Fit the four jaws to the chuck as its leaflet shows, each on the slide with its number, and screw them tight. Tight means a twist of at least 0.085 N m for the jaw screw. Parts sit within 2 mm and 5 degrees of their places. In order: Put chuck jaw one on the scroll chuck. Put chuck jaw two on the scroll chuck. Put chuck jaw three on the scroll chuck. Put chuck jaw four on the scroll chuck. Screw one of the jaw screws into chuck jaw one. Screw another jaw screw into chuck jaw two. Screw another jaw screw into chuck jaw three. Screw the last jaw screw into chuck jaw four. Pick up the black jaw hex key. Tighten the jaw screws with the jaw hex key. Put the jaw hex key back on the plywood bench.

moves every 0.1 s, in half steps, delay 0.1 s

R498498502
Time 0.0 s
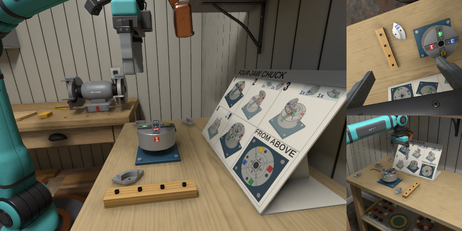C516 R478504352500600500497500600110

E494510
E478536
R498498500 E457569
E440598
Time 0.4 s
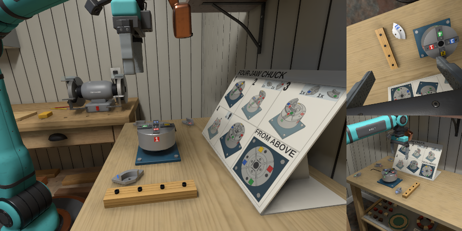C516 R478504352500600500497500600110

E432611
E437604
E453577
hold
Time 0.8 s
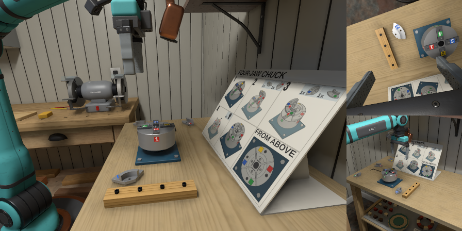C516 R478504352500600500497500600110

hold
hold
hold
hold
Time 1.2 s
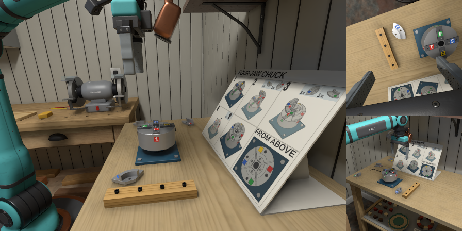C516 R478504352500600500497500600110

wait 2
R500486506500502498460
R503480516498504498460
R513486542494510496460
R524502571490518492460
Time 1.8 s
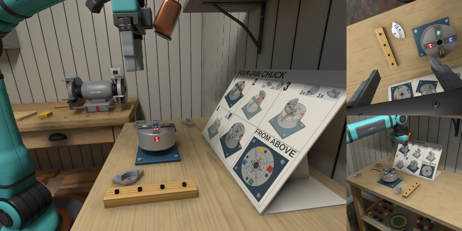C516 R478502353501600500498500600079

R537528600488524488460
R543546617486528484471
R546562625487530483500
R546566628486532481500
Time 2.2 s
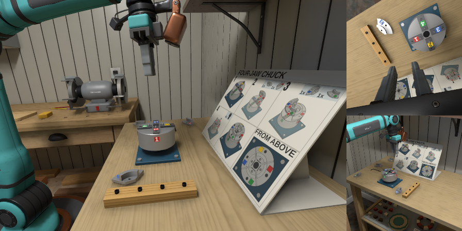C516 R485507371507599491513508599027

R547570628489532480500
R548570627489530478500
R547572626490530478500
R547570625491530478500
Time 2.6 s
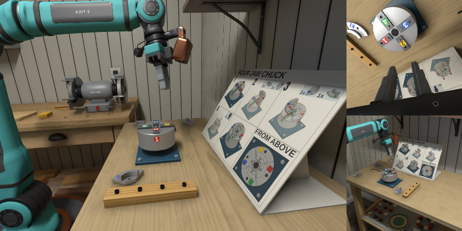C516 R494520393516597481533513593027

R549572627491530478500
R548570627491530475500
R547570627492528475500
R547570625492528474500
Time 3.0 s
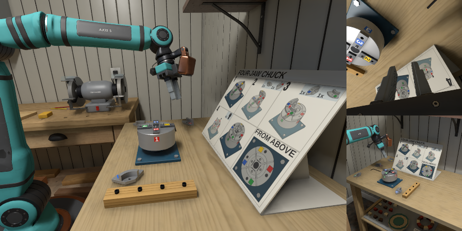C516 R503533415524593471552513584027

R547570624494528476500
R547570624494528475500
R543568619496526475500
R540564609496522477500
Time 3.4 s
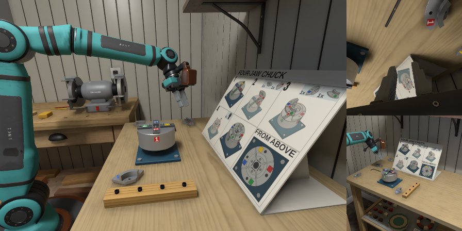C516 R511545437532587462567508574027

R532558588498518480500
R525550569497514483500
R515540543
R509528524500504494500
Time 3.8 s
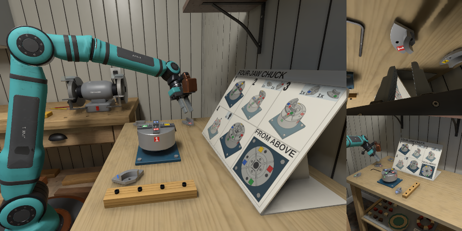C516 R517556453537581456576501565027

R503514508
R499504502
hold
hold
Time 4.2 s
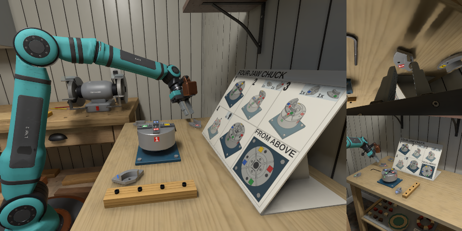C516 R518559455538581455576500565027

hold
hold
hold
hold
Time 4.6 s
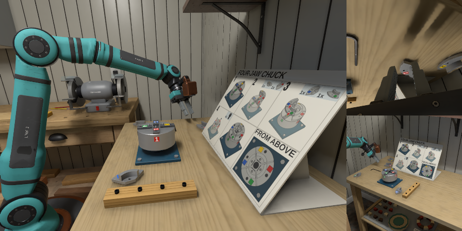C516 R518559455538581455576500565027

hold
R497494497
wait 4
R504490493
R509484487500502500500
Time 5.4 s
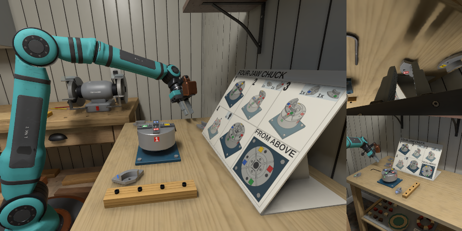C516 R518559455538581455576500565027

R523484470500504500500
R539490454500506500500
R555494437500506500500
R563496430501506498500
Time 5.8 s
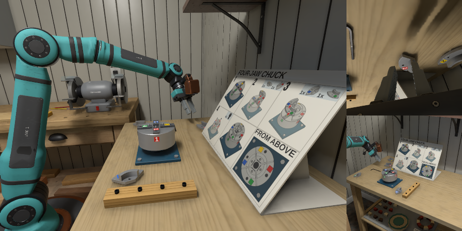C516 R521557451537581454577500563027

R557500435498506499500
R546502447
R531506466
R516508479501502498500
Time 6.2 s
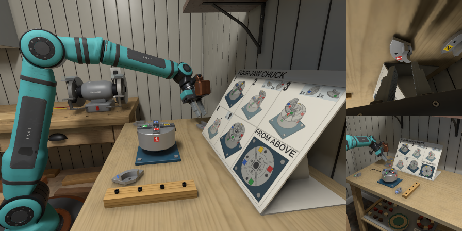C516 R532557440535581453580500560027

R506506489
hold
hold
R498498499
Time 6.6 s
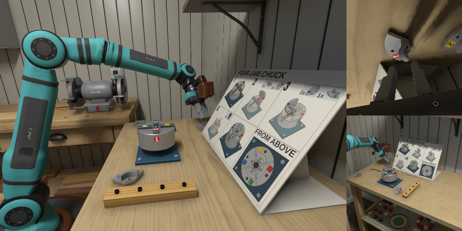C516 R534559437535581453580500560027

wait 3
R498506499
R498514499
R500528497
R500536497
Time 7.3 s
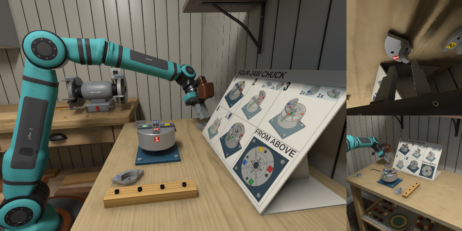C516 R534560438535581453580500560027

R500532497
R498524499
hold
hold
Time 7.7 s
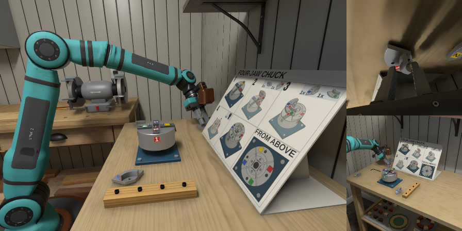C516 R535566437535581453580500560027

hold
R500498497500500500473
hold
hold
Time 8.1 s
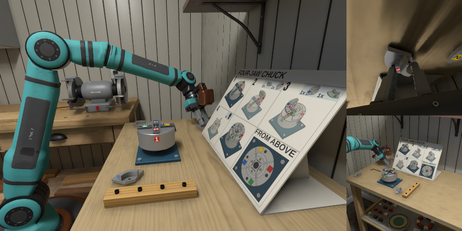C516 R534567438535581453580500560024

hold
R498494499
R498482499
R498468499
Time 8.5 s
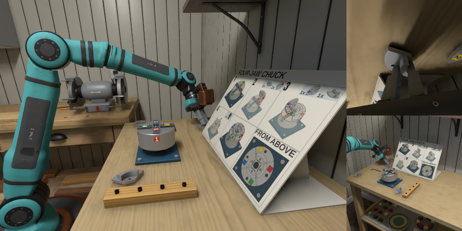C516 R535567438535581453580500560013

R497458498
R497458498
R497470498
hold
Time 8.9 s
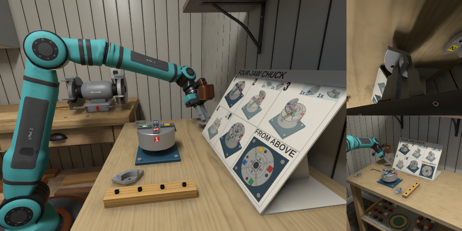C516 R534561437535581453580500560012

hold
hold
R494486498500498500500
R485474496503494500500
R464458488506482499500
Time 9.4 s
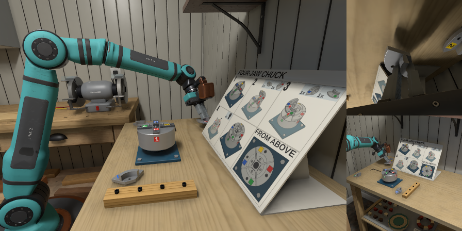C516 R534559437535581453580500560012

R444448475510472500500
R424438454513460500500
R414436434514452502500
R413438412511448503500
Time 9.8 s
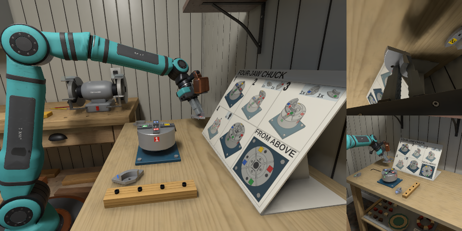C516 R526552434541583463570497571012

R418440397510448505500
R424444387506450505500
R427448383503452505500
R429450381502452504500
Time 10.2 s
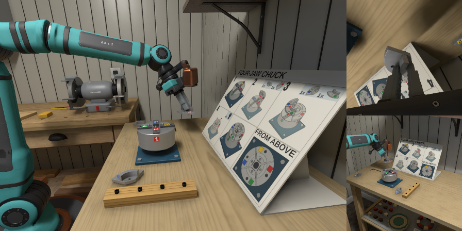C516 R512542417548586483545493589012

R427454381501450502500
R423460382502450499500
R420468384503450497500
R422478393503452495500
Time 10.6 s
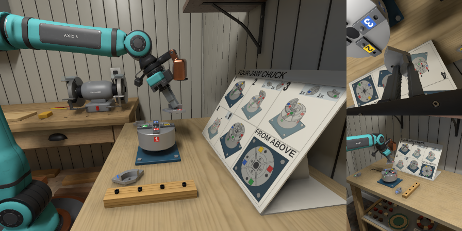C516 R499534396549587499516492598012

R428492408501456494500
R447518434502468494500
R468538462500482496500
R486544482500492500500
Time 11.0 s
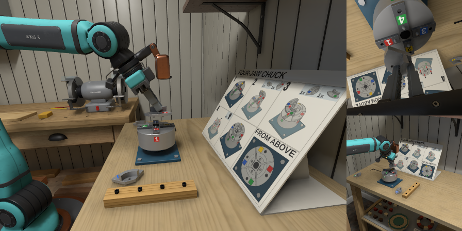C516 R487533379550585515489490599012

R495534495
R496518499
hold
hold
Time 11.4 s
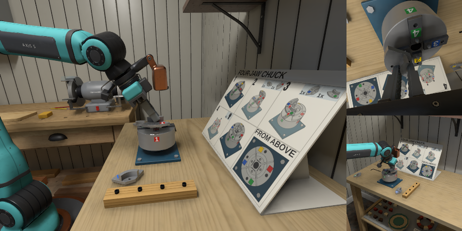C516 R485540377550585516486489598012

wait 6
R498498502
hold
hold
hold
R498502502
R500508502500498498500
R500512502
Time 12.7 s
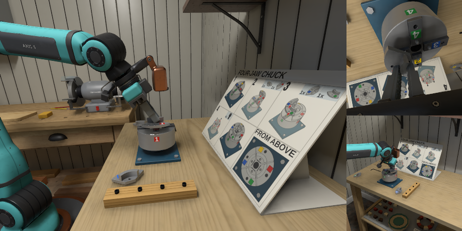C516 R485540377550585516486490598012

R498512500
R496510499
R498508500
hold
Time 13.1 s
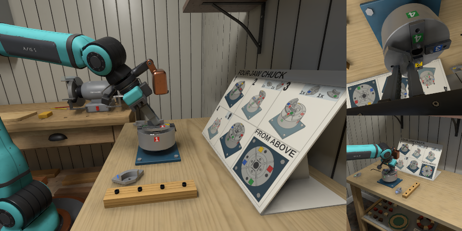C516 R485543377550585517485489598012

hold
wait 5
R498500502500500500515
hold
hold
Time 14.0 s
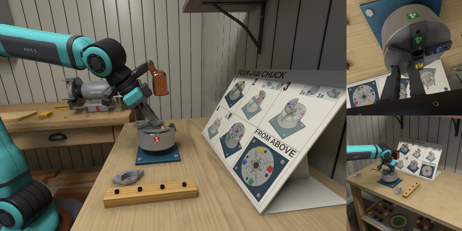C516 R485544377550585517485489598026

hold
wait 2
R498486500
R500470502
R508446511500506502500
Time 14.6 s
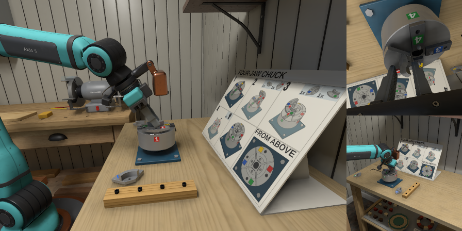C516 R485543378550585517485489598027

R522434526501516504500
R547446553505534509500
R569472581507548513500
R584500599507558514500
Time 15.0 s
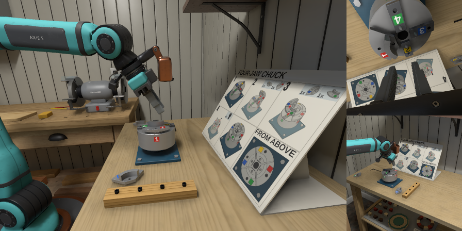C516 R491533383549587512498488599027

R588516606506562514500
R587524609505564511500
R585528608504564509500
R585532609503564508500
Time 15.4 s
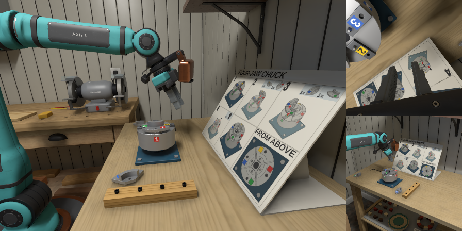C516 R507536402543590497536486592027

R583534607501562508500
R584534606501562506500
R585536606502562506500
R589536603501562507500
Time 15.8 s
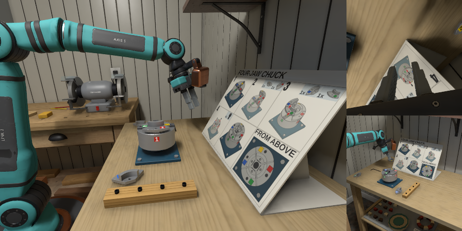C516 R522542421534592483569488572027

R593536599500562508500
R597536593501562508500
R601536588504562509500
R599536579504560511500
